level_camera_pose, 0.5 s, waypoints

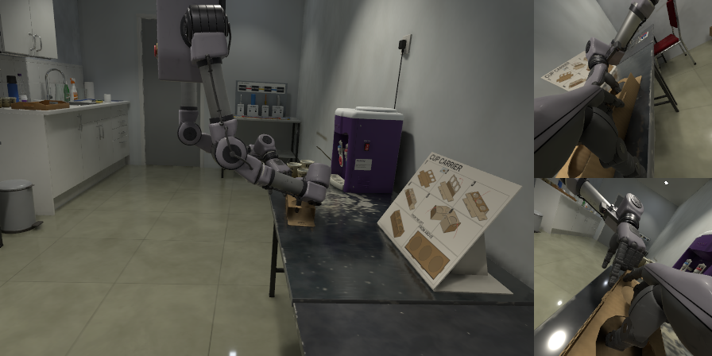R 128 410 1263, -16 93 33, -9 -34 93, 62, tips 13 2 124, 27 113 121, 5 44 74, -11 40 66, -27 38 59. L 67 399 1334, 12 97 -19, -53 22 82, 72, tips 15 12 123, 26 -105 125, 5 -44 74, -11 -40 66, -27 -37 60. Base. Camera 1192, 1 25 97, 100 -5 0
R532603566484593533491466593062t500500500i500500500m500500500r500500500l500500500 L517600584512597481447522582072t500500500i500500500m500500500r500500500l500500500 B500500500

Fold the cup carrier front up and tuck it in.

R530606566482592536491462592063t501498500i500498501m500499500 L514597585512597481446523581075t499500500i501491496
